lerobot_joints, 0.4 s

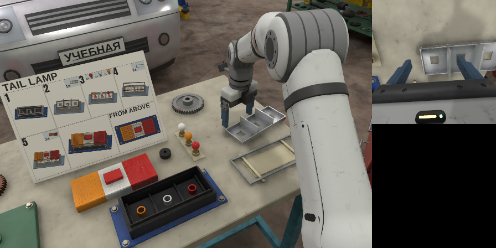R joints 0 45 77 0 58 -31, 703 2 64, 0 0 -100, 52 -86 -1, 95. Torso joints 430. Camera -4 190 639, 77 -2 -64, -8 -100 -6
{"j1.pos": -0.1, "j2.pos": 45.3, "j3.pos": 77.2, "j4.pos": 0.3, "j5.pos": 57.7, "j6.pos": -31.2, "grip.pos": 86, "t1.pos": 430.0}

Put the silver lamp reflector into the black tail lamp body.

{"j1.pos": 4.7, "j2.pos": 47.8, "j3.pos": 72.2, "j4.pos": 0.2, "j5.pos": 60.2, "j6.pos": -36.4, "grip.pos": 86, "t1.pos": 430.0}
